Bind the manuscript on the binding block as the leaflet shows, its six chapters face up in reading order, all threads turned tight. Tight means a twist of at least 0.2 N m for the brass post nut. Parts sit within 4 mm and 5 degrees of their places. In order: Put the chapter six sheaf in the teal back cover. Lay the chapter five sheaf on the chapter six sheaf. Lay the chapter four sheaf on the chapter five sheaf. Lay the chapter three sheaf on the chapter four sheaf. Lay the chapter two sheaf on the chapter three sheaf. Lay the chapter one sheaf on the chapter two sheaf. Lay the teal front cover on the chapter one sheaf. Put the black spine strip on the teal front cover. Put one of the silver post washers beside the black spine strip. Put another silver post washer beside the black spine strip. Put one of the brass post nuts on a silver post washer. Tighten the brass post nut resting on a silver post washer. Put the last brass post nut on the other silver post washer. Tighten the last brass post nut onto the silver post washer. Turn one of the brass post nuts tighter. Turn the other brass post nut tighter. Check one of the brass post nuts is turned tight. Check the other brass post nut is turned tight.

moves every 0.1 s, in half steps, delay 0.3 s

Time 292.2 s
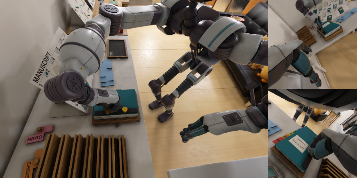C550 R481628325500600501594500535000t537561647i534572655m509570653e475570418 L574615295500600500599500512119t522514652i530370654m506370654e710555322

Rt485472503i500505499
Rt492492500i500502499m500501500
Rt498503499
Rt501507500
Rt502506500i500499499
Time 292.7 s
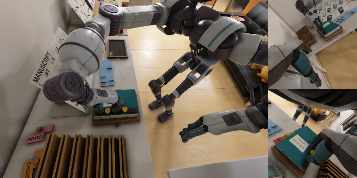C550 R481628325500600501594500535040t523525653i533586656m509585654e475569418 L574616295500600500599500512119t522514652i530370654m506370654e710555322

Ri500499500
Rt501500500
Rt501504500i500497500m500498500
Rt501509499i500495499m500496499
Rt500501500i500501500m500501500
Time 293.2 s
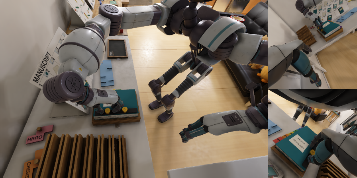C550 R481628325500600501594500535036t521529653i533586655m509585654e475570418 L574615295500600500599500512119t522514652i530370654m506370654e710555322

R497500497
R494498495498498501500t499495501
R494500495498492501500i500501500
R495500497498484501500t500499500
R498500499500466500500
